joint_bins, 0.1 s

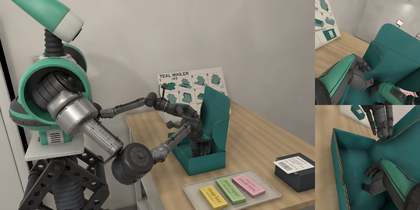R joints 41 31 -52 87 50 -54 -5, 529 -68 18, 1 0 -100, 71 70 1, 26, tips 15 26 125, 21 68 126, 4 67 125, -12 68 121, -27 70 110. L joints 14 17 -25 107 15 -45 81, 553 26 141, 35 -80 -49, -90 -43 6, 26, tips 15 -27 124, 21 -67 125, 4 -69 126, -12 -68 121, -27 -70 109. Torso joints 317. Base. Camera 117 -972 624, 24 91 -35, 96 -28 -5

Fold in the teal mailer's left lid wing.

128 128 128 128 128 128 128 65 128 128 128 128 128 127 128 128 128 128 128 128 128 128 128 132 147 125 127 159 137 112 70 128 128 128 128 128 128 128 128 128 128 128 128 128 128 128 128 128 128 128
